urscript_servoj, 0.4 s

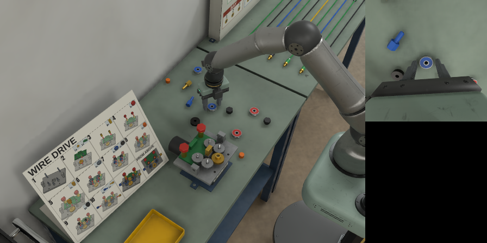R joints -12 40 -9 97 9 44 29, 582 51 23, 0 0 -100, -50 -86 0, 49. Torso joints 482. Base. Camera 43 991 1249, 37 -51 -78, -82 -58 -1
servoj([-0.2102, 0.6927, -0.1587, 1.6994, 0.1486, 0.7623, 0.5070])
rq_move(142)
set_torso([0.482])
set_base([0.000, 0.000, 0.0000])

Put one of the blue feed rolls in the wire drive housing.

servoj([-0.2084, 0.7038, -0.1562, 1.7028, 0.1512, 0.7458, 0.5050])
